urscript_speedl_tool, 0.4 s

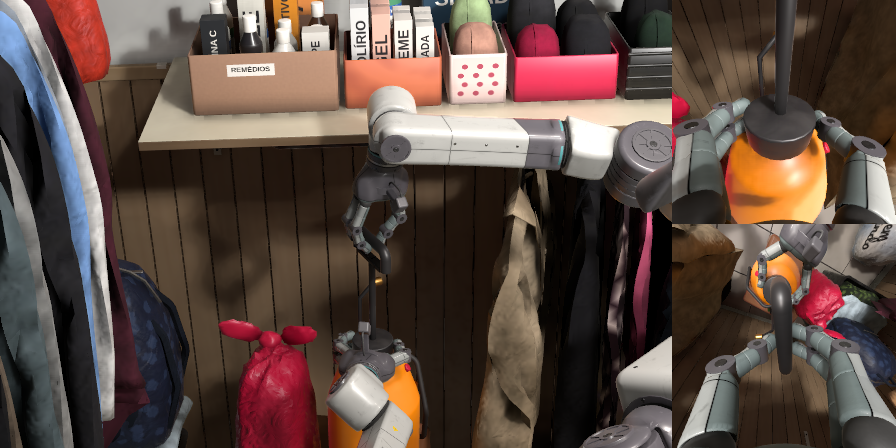R 21 887 1633, -16 98 12, -90 -9 -43, 11, tips 0 -15 145, 12 13 147, -12 14 147. L 21 1095 1633, 15 23 96, 99 1 -16, 65, tips 0 37 145, 12 -44 146, -12 -45 146. Camera 1859, -2 46 89, 100 4 0

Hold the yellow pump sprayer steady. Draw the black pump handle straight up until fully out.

speedl(in_tool([0.004, -0.002, 0.007, 0.00, 0.00, 0.00]), a=5) # right
rq_move(236) # right
set_thumb([0.000, -0.035, 0.017]) # right
set_index([0.000, 0.028, 0.011]) # right
set_middle([0.000, 0.032, 0.013]) # right
speedl(in_tool([0.000, 0.000, 0.000, 0.00, 0.00, 0.00]), a=5) # left
rq_move(125) # left
set_thumb([0.000, 0.041, 0.007]) # left
set_index([0.000, -0.036, 0.003]) # left
set_middle([0.000, -0.039, 0.004]) # left
